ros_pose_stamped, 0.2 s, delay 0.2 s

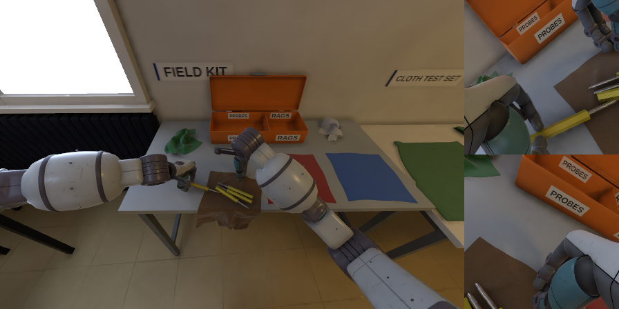R 655 -36 854, -24 3 -97, 96 -13 -24, 5, tips 21 45 153, 30 71 155, 6 71 155. L 622 186 839, -1 0 -100, -98 22 1, 1, tips 25 -42 133, 27 -70 136, 8 -55 79. Base. Head 0 45. Camera 196 0 1447, 71 0 -71, 0 -100 0
right_pose: {position: {x: 0.6554, y: -0.0355, z: 0.8540}, orientation: {x: -0.748, y: -0.653, z: 0.079, w: 0.090}}
right_gripper: {position: 0.0053}
right_thumb: {thumb_x: 0.0213, thumb_y: 0.0450, thumb_z: 0.1535}
right_index: {index_x: 0.0298, index_y: 0.0708, index_z: 0.1546}
right_middle: {middle_x: 0.0059, middle_y: 0.0705, middle_z: 0.1549}
left_pose: {position: {x: 0.6224, y: 0.1861, z: 0.8389}, orientation: {x: 0.625, y: -0.781, z: -0.001, w: 0.003}}
left_gripper: {position: 0.0006}
left_thumb: {thumb_x: 0.0246, thumb_y: -0.0418, thumb_z: 0.1332}
left_index: {index_x: 0.0272, index_y: -0.0703, index_z: 0.1359}
left_middle: {middle_x: 0.0085, middle_y: -0.0552, middle_z: 0.0793}
base: {forward: 0.0000, left: 0.0000, turn_left: 0.000}
head: {pan: 0.001, tilt: 0.786}

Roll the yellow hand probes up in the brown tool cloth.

right_pose: {position: {x: 0.6556, y: -0.0355, z: 0.8478}, orientation: {x: -0.748, y: -0.653, z: 0.078, w: 0.090}}
right_gripper: {position: 0.0052}
right_thumb: {thumb_x: 0.0213, thumb_y: 0.0455, thumb_z: 0.1532}
right_index: {index_x: 0.0298, index_y: 0.0711, index_z: 0.1547}
right_middle: {middle_x: 0.0052, middle_y: 0.0705, middle_z: 0.1546}
left_pose: {position: {x: 0.6222, y: 0.1859, z: 0.8389}, orientation: {x: 0.625, y: -0.781, z: -0.001, w: 0.003}}
left_gripper: {position: 0.0000}
left_thumb: {thumb_x: 0.0254, thumb_y: -0.0464, thumb_z: 0.1313}
left_index: {index_x: 0.0281, index_y: -0.0655, index_z: 0.1335}
left_middle: {middle_x: 0.0084, middle_y: -0.0553, middle_z: 0.0792}
base: {forward: -0.0001, left: 0.0000, turn_left: 0.000}
